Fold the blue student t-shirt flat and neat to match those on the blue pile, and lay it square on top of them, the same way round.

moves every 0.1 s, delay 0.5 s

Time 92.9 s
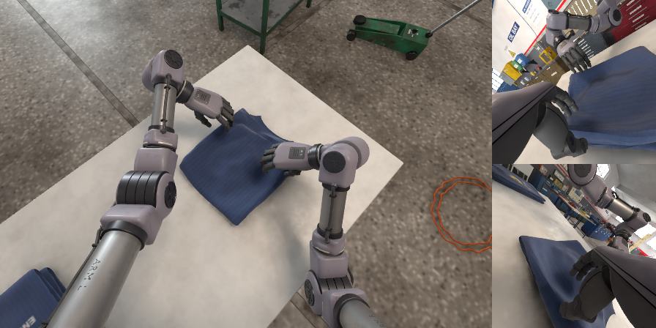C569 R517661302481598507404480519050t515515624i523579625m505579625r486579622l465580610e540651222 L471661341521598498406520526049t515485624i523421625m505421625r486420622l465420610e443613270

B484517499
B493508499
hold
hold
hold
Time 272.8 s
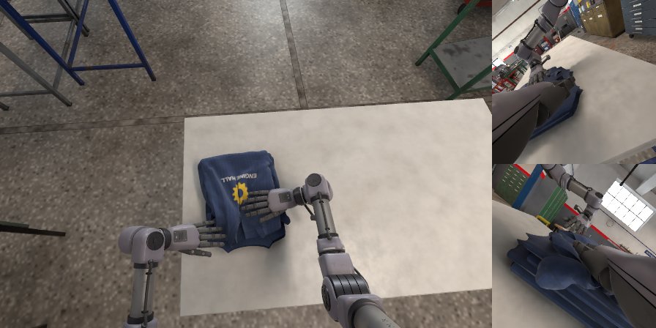C569 R518718289456589493412455485030t555604574i530643597m505654602r480645597l456622585e558651228 L455708257505600496401504483030t556396574i531355595m505347602r480355598l456378585e441649180

Rm499499502 L500504500
Rm499498502 L500504499
Rm499498502 L500504499
Ri500499500m499498501
Rm499498501
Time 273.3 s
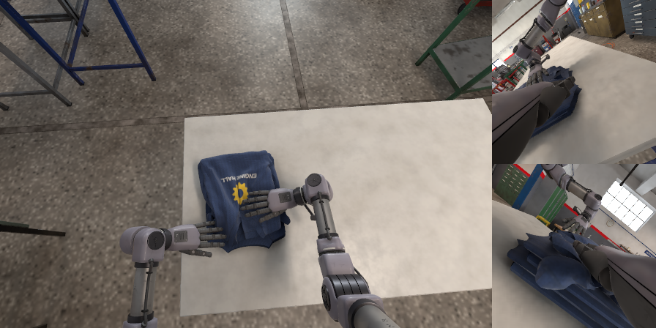C569 R518718289456589493412455485030t555604574i530643597m505653602r480644598l456622585e558651228 L456710257506600496402505483030t556396574i531355595m505347602r480355597l456378585e441649180

Rm499498500r500501500
Rm499498500
Ri500500501m499499499 Lr500501501
Rm499499498
Ri500501500m499500496r500500499
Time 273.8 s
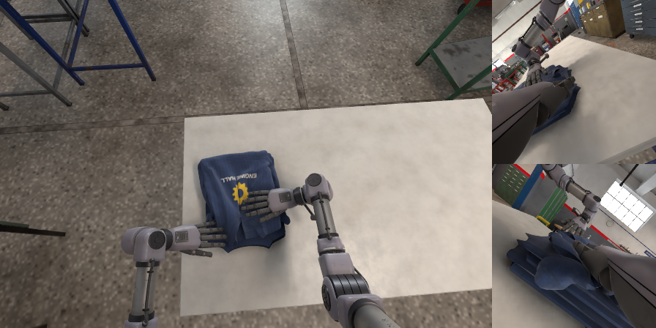C569 R518718289455589493412455485028t555604574i530643597m505652604r480644598l456622585e558651228 L456711257507600496402506483030t556396574i531355595m505346602r480355597l456378585e440649181

Rm499503492 Lr500502502
Rm499503494r500499500
Ri500499501m499505494
Rm500504497 Lm500501501
Rm500498505r500500501
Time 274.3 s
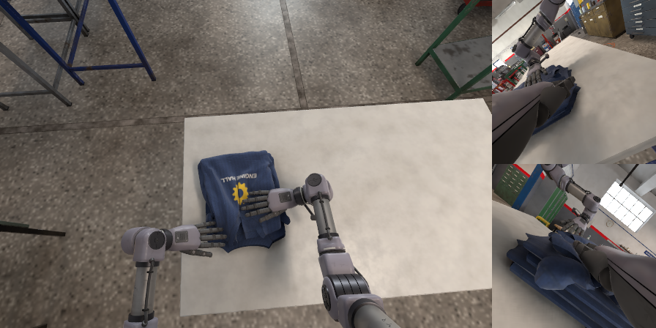C569 R518718289455589493412455485029t555604574i530643597m505652603r480645597l456622585e558651228 L456711257507600496402506483030t556396574i531355595m505346601r480355597l456378585e440649180

Rm500496508
Ri500499501
Lr500502502
Rm500498502 Lm500501502
hold
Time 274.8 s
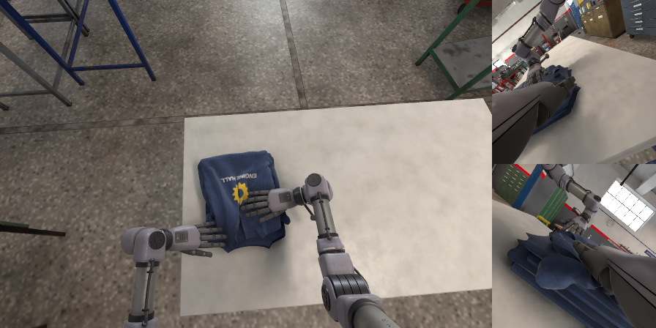C569 R518718289456589493412455485032t555604574i530643597m505658595r480645597l456622585e558651228 L456711257507600496402506483030t556396574i531355595m505346601r480355597l456378585e440649180

Rm500498502
Lr500501502
Rr500499500
Rm500498502 Lm500501501
L500501500500500501500
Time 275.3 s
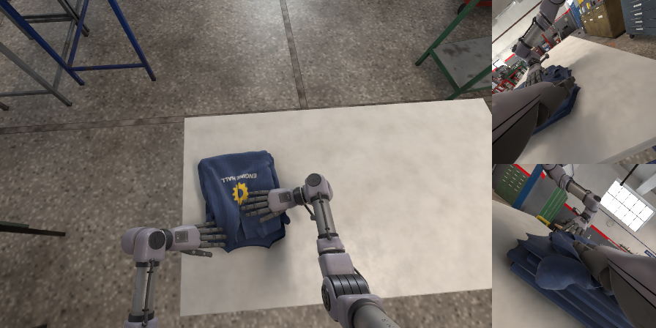C569 R518718289456589493412455485030t555604574i530643597m505654601r480645598l456622585e558651228 L456711257507600496402506483030t556396574i531355595m505346602r480356597l456378585e440649180

L500500500501500502500
L499500499501500503500
L499500499501500503500
L498500499501500503500m500502502
L498500499501500503500r500502502
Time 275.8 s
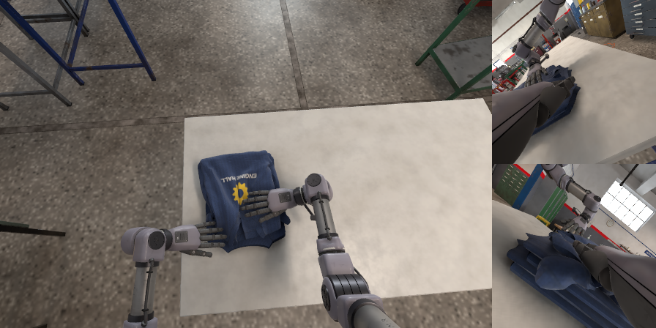C569 R518718289456589493412455485029t555604574i530643597m505653602r480644597l456622585e558651228 L456711257507600496402506483030t556396574i531355595m505346602r480355598l456378585e440649180

L498500500501500503500
L497500500501500503500m500503503
L496500499
L496501499500500502500m500504504
L496501499
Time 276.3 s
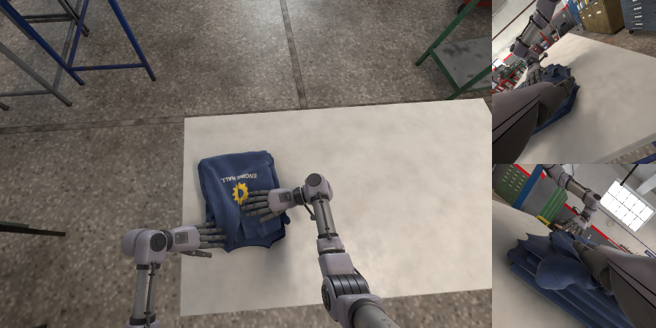C569 R518718289456589493412455485029t555604574i530643597m505653602r480644597l456622585e558651228 L455711256502600499401502484031t556396574i531355595m505345601r480355598l456378585e442649179

L495501499
L494501498m500504505
L494501498
L494501498
L494501498m500505505
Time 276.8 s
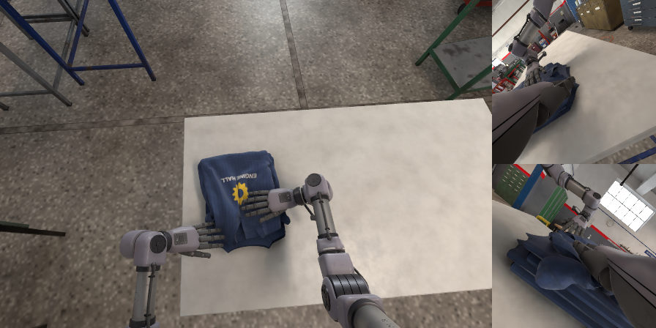C569 R518718289456589493412455485029t555604574i530643597m505653602r480644597l456622585e558651228 L454711256501600500401501484031t556396574i531355595m505346600r480355598l456378585e442649178

L494501497r500501501
Ri500500499m500498502 L494502497m500505506
Ri500500499 L493502498
Ri499500500 L493501498
L494501497m500506507r500501500
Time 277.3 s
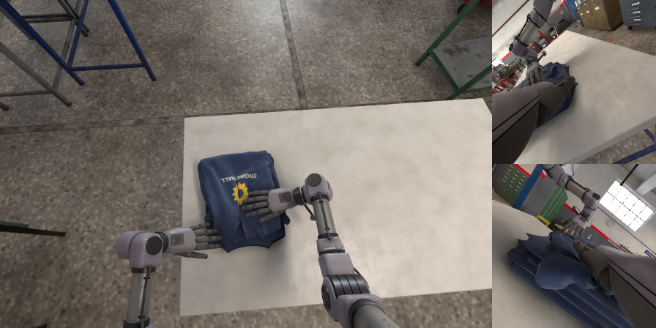C569 R518718289456589493412455485029t555604574i530643597m505653602r480644597l456622585e558651228 L451711256501600500401501484031t556396574i531355595m505346601r480356598l456378585e438648177

Rm500499502 L496501498m500507507
hold
Lm500507507r500499500
L498502499m500507507
Ri500499501 Lr500499500
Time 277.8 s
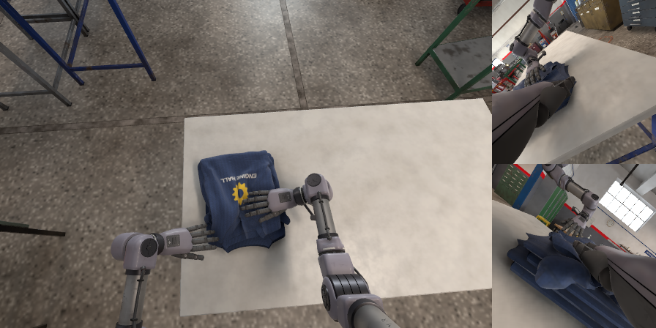C569 R518718289456589493412455485030t555604574i530643596m505653602r480644597l456622585e558651228 L448711255501600500401501484031t556396574i531355595m505345600r480356598l456378585e433647176

Rm500498502 Lm500507508
L499500499
Ri500500501 L499496499
L499492499m500507508
L499488500
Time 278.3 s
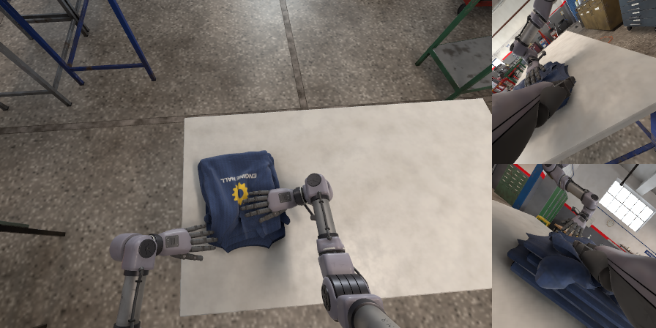C569 R518718289456589493412455485030t555604574i530643597m505654602r480644597l456622585e558651228 L448711254501600500401501484031t556396574i531355595m505346601r480355598l456378585e433647176

L500486500m500502502
L500487500m500496496
Ri499500500 L501488501m500495494
L502489504500500496500m500495494
L504491507501500493500
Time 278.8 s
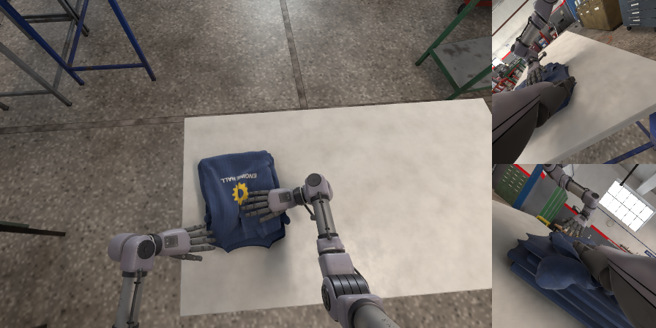C569 R518718289456589493412455485030t555604574i530644597m505653602r480644597l456622585e558651228 L447707254500600500401500484027t556396574i531355595m505352609r480355598l456378585e432647175

L505492512501499491500
Ri500499501 L509493515501499491500
L510495518502500491500
Ri500499501 L511497518502500491500
L511500518501500491500
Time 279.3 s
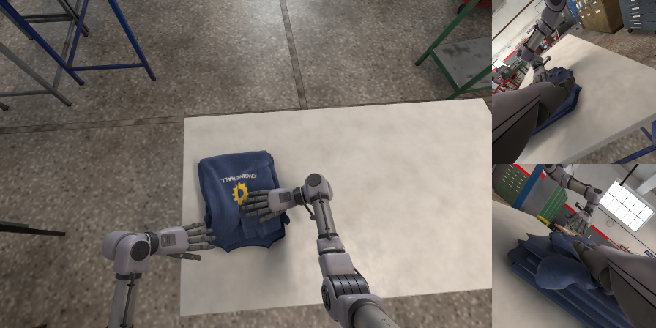C569 R518718289456589493412455485030t555604574i530644597m505653602r480644597l456622585e558651228 L448701256505600501401505484030t556396574i531355595m505347603r480355598l456378585e428646176

L513502518501500492500
Ri500499500 L514503519501500492500
Rm500499501 L514504520502500492500
L512505520502500493500
L511505517501500494500
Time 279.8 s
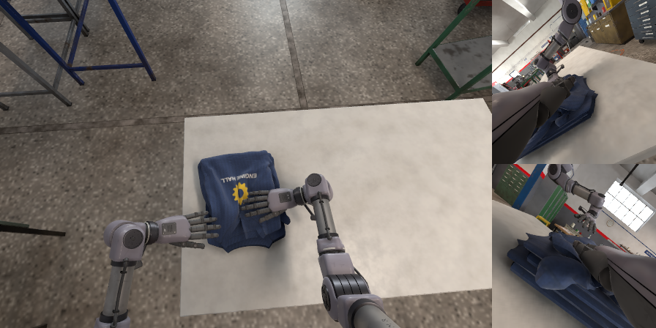C569 R518718289456589493412455485029t555604574i530643597m505653602r480644597l456622585e558651228 L454699266522598503404522484030t556396574i531355595m505347602r480355598l456378585e425648184

L510506515501500494500
L507507511501500494500
L505508508501500495500
Ri500500501 L502508505501500497500
L501510503
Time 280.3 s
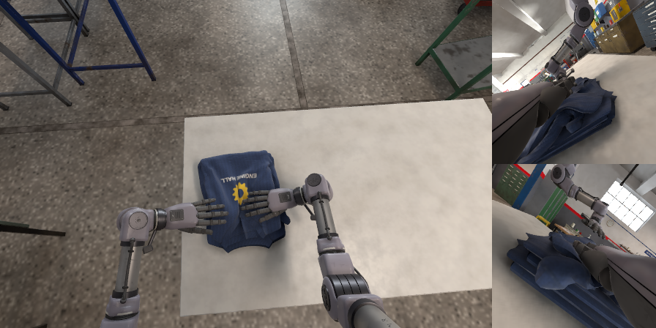C569 R518718289456589493412455485029t555604574i530643597m505654602r480644597l456622585e558651228 L462701276535594505408535484030t556396574i531355595m505347602r480355598l456378585e430651194

Rm500498502 L501513501500500499500
L501513501
L500511501
L500507500
hold
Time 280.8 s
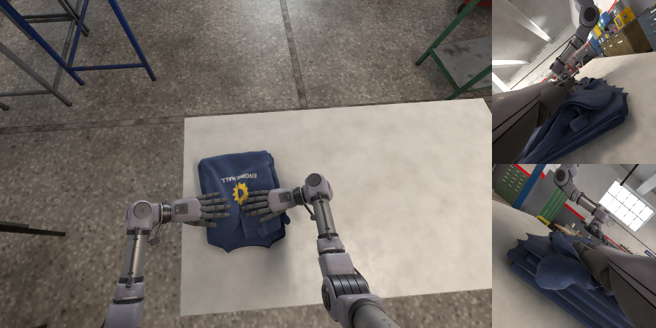C569 R518718289456589493412455485030t555604574i530643597m505654602r480644597l456622585e558651228 L465705280542591507411542485030t556396574i531355595m505347602r480355598l456378585e431652200

L500500500
hold
hold
L500502500
L500504500
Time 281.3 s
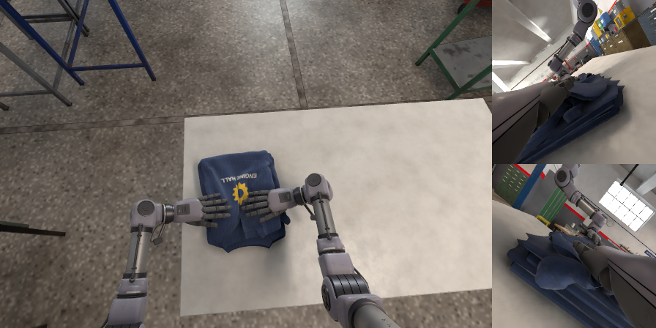C569 R518718289456589493412455485029t555604574i530643597m505653602r480644597l456622585e558651228 L465710281543590507411543485030t556396574i531355595m505347602r480355598l456378585e432652202

L500505500
L500504500
L501504500
Rm500499502 L501505500
L500505500
Rm500499502 L500504501
L500504500
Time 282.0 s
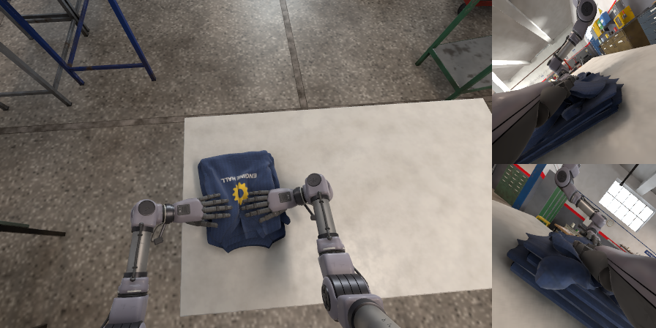C569 R518718289456589493412455485029t555604574i530643597m505653602r480644597l456622585e558651228 L465712281542590507411543485030t556396574i531355595m505347602r480355598l456378585e432652203

Rm500499500 L500505500
Rm500498501 L500505500
L500505500
Rm500498501 L500505500
Rm500498500 L500505500i500501500
